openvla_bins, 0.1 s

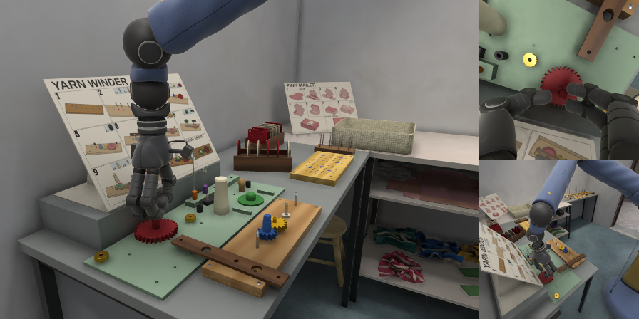R -183 117 705, -1 97 25, -20 24 -95, 22, tips 0 -23 158, 15 21 160, -15 21 160. Base. Camera 373, 0 -96 -29

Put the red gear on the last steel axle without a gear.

127 131 129 128 128 128 37 128 128 128 128 128 128 128 128 128 128 128 128
